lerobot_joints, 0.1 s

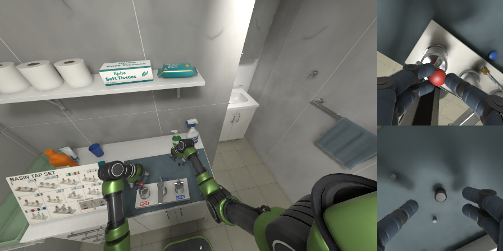R joints -15 20 78 27 -71 132, 606 -40 966, -1 -4 -100, -50 -86 4, 54, tips 0 -36 145, 12 35 147, -12 35 146. L joints 3 -2 126 35 -103 129, 444 185 1085, 0 3 -100, 47 -88 -3, 11, tips 0 14 145, 12 -15 146, -12 -14 146. Torso joints 781. Base. Camera 115 -15 1792, 71 -14 -69, -19 -98 0
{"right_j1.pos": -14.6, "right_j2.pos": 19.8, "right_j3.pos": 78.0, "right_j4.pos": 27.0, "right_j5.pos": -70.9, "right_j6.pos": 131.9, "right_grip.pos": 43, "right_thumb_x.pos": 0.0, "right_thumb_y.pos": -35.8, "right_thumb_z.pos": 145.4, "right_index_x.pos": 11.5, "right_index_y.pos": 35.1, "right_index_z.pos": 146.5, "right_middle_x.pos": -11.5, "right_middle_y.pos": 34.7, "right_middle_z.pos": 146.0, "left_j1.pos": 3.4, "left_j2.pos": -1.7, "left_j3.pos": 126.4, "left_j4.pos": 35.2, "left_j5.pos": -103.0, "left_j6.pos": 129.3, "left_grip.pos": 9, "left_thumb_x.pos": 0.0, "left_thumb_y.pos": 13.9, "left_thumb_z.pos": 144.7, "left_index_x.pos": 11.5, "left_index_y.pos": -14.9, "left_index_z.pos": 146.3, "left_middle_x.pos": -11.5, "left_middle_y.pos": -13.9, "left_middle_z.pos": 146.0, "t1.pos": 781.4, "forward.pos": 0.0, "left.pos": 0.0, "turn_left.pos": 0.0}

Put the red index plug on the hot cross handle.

{"right_j1.pos": -14.6, "right_j2.pos": 19.9, "right_j3.pos": 77.8, "right_j4.pos": 27.0, "right_j5.pos": -70.8, "right_j6.pos": 131.8, "right_grip.pos": 42, "right_thumb_x.pos": 0.0, "right_thumb_y.pos": -35.7, "right_thumb_z.pos": 145.4, "right_index_x.pos": 11.5, "right_index_y.pos": 35.3, "right_index_z.pos": 146.5, "right_middle_x.pos": -11.5, "right_middle_y.pos": 35.1, "right_middle_z.pos": 146.1, "left_j1.pos": 4.2, "left_j2.pos": -4.0, "left_j3.pos": 127.9, "left_j4.pos": 35.5, "left_j5.pos": -103.3, "left_j6.pos": 128.4, "left_grip.pos": 0, "left_thumb_x.pos": 0.0, "left_thumb_y.pos": 5.1, "left_thumb_z.pos": 140.8, "left_index_x.pos": 11.5, "left_index_y.pos": -6.7, "left_index_z.pos": 143.5, "left_middle_x.pos": -11.5, "left_middle_y.pos": -6.4, "left_middle_z.pos": 143.2, "t1.pos": 781.4, "forward.pos": 0.0, "left.pos": 0.1, "turn_left.pos": 0.0}
